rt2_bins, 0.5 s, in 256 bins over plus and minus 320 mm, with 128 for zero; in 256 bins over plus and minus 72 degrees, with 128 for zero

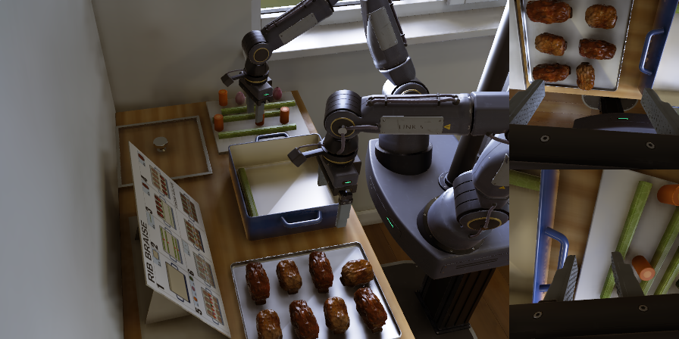R 459 -326 1001, 2 -4 -100, 30 -95 4, 38. L 408 180 1142, 0 0 -100, 0 -100 0, 110. Base. Camera 729 889 1946, -16 -71 -68, -98 22 0

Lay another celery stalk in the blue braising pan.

0 123 105 106 132 129 98 166 128 128 128 128 128 128 0 128 128 128
